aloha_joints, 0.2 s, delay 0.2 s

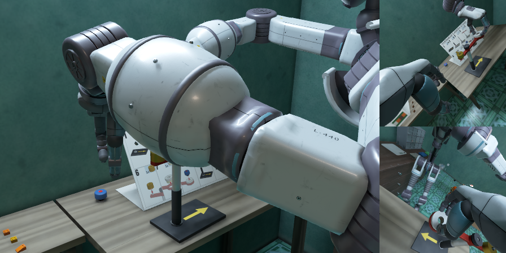R joints 124 17 -103 101 -45 77 88, 504 115 268, 1 0 -100, -97 26 -1, 35, tips 20 31 152, 34 87 154, 9 86 153. L joints 147 103 -110 113 106 -73 -29, 505 548 341, 0 0 -100, -76 64 0, 60, tips 21 -18 153, 34 -98 155, 9 -99 154. Torso joints 477. Camera 33 1043 627, 48 -82 -31, -86 -51 1
[2.562, 1.798, -1.913, 1.971, 1.854, -1.268, -0.515, 0.50, 0.021, -0.018, 0.153, 0.034, -0.098, 0.155, 0.009, -0.099, 0.154, 2.158, 0.292, -1.806, 1.754, -0.778, 1.335, 1.537, 0.30, 0.020, 0.031, 0.152, 0.034, 0.087, 0.154, 0.009, 0.086, 0.153, 0.477]

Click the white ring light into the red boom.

[2.562, 1.796, -1.913, 1.970, 1.855, -1.267, -0.514, 0.50, 0.022, -0.018, 0.153, 0.034, -0.098, 0.155, 0.009, -0.099, 0.154, 2.152, 0.292, -1.809, 1.750, -0.778, 1.336, 1.533, 0.43, 0.021, 0.020, 0.153, 0.034, 0.092, 0.154, 0.009, 0.091, 0.154, 0.476]
